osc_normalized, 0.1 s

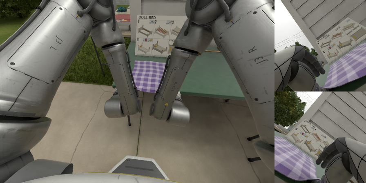R 555 -114 29, 72 -2 -69, 69 -1 72, 36, tips 14 23 134, 25 75 135, 6 75 135, -12 75 131. L 560 99 29, 72 -1 -69, -69 2 -72, 34, tips 14 -24 134, 25 -72 136, 7 -75 135, -11 -74 132. Base. Head 6 48. Camera 133 8 436, 66 7 -75, 11 -99 0

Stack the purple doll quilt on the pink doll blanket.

[0.000, 0.000, 0.000, 0.000, 0.000, 0.000, 0.44, 0.004, 0.006, 0.000, 0.000, -0.010, 0.000, 0.000, -0.010, 0.000, 0.000, -0.010, 0.000, 0.000, 0.000, 0.000, 0.000, 0.000, 0.000, 0.52, 0.001, -0.008, 0.000, 0.000, 0.015, -0.003, 0.000, 0.010, 0.000, 0.000, 0.013, 0.000, 0.000, 0.000, 0.000, 0.000, 0.000]
